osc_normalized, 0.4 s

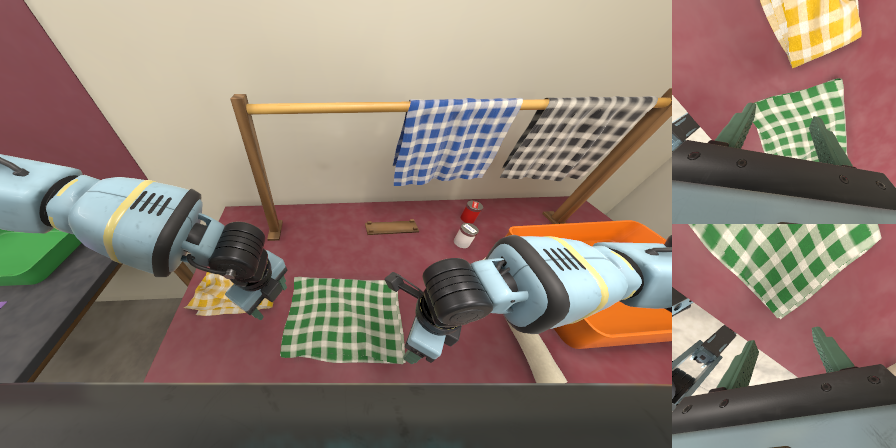R 277 -165 935, 3 0 -100, 86 -52 2, 70. L 360 152 942, 10 -1 -99, 84 -53 10, 70. Base. Head 0 45. Camera 115 0 1430, 71 0 -70, 0 -100 0

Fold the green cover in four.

[0.019, 0.000, 0.004, 0.004, 0.050, -0.063, -0.27, 0.057, 0.007, 0.008, 0.013, 0.036, -0.061, -0.27, 0.000, 0.000, 0.000, 0.000, 0.000]
